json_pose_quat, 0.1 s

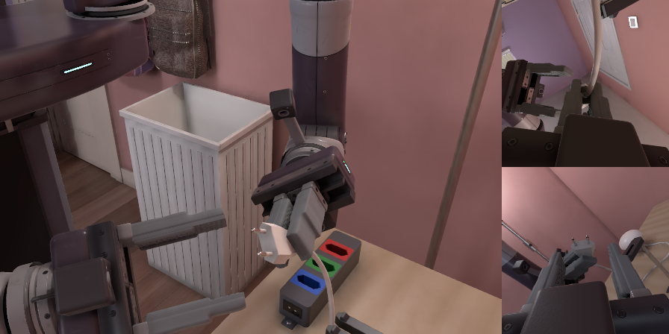R 497 -20 249, 59 80 14, 70 -42 -58, 57. L 518 43 238, 46 -88 8, 72 43 54, 13. Camera 695 -204 506, -56 63 -53, 75 66 0
{"right": {"position": [0.497, -0.020, 0.249], "rotation": [0.531, -0.647, -0.100, -0.538], "gripper": 0.057}, "left": {"position": [0.518, 0.043, 0.238], "rotation": [0.711, 0.502, 0.456, -0.185], "gripper": 0.013}}

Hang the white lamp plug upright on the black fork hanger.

{"right": {"position": [0.502, -0.008, 0.252], "rotation": [0.531, -0.648, -0.100, -0.537], "gripper": 0.053}, "left": {"rotation": [0.711, 0.502, 0.456, -0.184], "gripper": 0.000}}
